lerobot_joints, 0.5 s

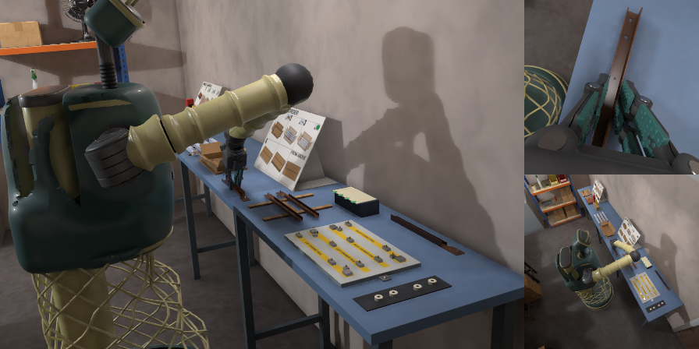R joints 108 -4 70 114 93 42 14, 413 347 28, -8 38 -92, 98 22 0, 19. Torso joints 554. Base. Camera 272 -1576 619, 13 95 -28, 99 -15 -7
{"j1.pos": 107.9, "j2.pos": -3.7, "j3.pos": 69.9, "j4.pos": 114.3, "j5.pos": 92.7, "j6.pos": 41.6, "j7.pos": 13.9, "grip.pos": 17, "t1.pos": 554.1, "forward.pos": 0.0, "left.pos": 0.0, "turn_left.pos": 0.0}

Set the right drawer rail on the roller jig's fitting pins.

{"j1.pos": 113.3, "j2.pos": 2.2, "j3.pos": 74.6, "j4.pos": 118.7, "j5.pos": 98.1, "j6.pos": 44.9, "j7.pos": 15.6, "grip.pos": 0, "t1.pos": 554.0, "forward.pos": 0.0, "left.pos": 0.0, "turn_left.pos": 0.0}
